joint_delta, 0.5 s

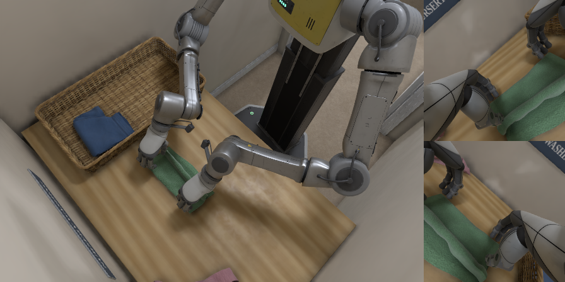R joints 33 13 -51 84 10 -69 46, 641 -7 59, -6 -2 -100, 96 26 -6, 39, tips 14 23 134, 25 78 136, 7 78 135, -12 79 131. L joints 30 37 -58 99 14 -67 66, 620 176 58, -6 0 -100, -100 1 6, 38, tips 14 -24 134, 24 -78 135, 6 -78 136, -11 -79 131. Torso joints 872. Base. Camera 809 440 1089, -31 -34 -89, -80 60 6

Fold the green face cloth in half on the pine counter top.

R534471498413512544491501t500500500i500500500m500500500r500500500 L532473488431516528493500t500500500i500500500m500500500r500500500 B500500500
